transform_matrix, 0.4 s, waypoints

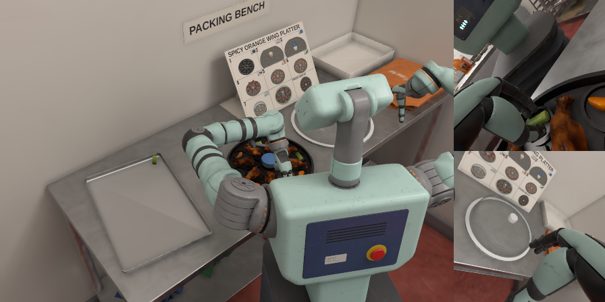R 423 -332 241, 0 0 -100, 100 0 0, 81, tips 13 -10 103, 18 89 104, 3 90 105. L 376 26 23, -12 -2 -99, 96 24 -13, 20, tips 12 -23 104, 18 -55 105, 4 -56 105. Base. Camera -550 359 1024, 74 -12 -66, -17 -99 -1
right matrix: 0.001 1.000 -0.003 0.423 1.000 -0.001 0.001 -0.332 0.001 -0.003 -1.000 0.241; gripper: 0.081; thumb: 0.013 -0.010 0.103; index: 0.018 0.089 0.104; middle: 0.003 0.090 0.105
left matrix: -0.244 0.962 -0.125 0.376 0.970 0.244 -0.019 0.026 0.012 -0.125 -0.992 0.023; gripper: 0.020; thumb: 0.012 -0.023 0.104; index: 0.018 -0.055 0.105; middle: 0.004 -0.056 0.105
base: 0.000 0.000 0.000

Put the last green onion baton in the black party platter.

right matrix: 0.001 1.000 -0.003 0.423 1.000 -0.001 0.001 -0.332 0.001 -0.003 -1.000 0.240
left matrix: -0.245 0.962 -0.124 0.377 0.970 0.244 -0.019 0.026 0.012 -0.125 -0.992 0.064; index: 0.018 -0.056 0.105; middle: 0.004 -0.055 0.105
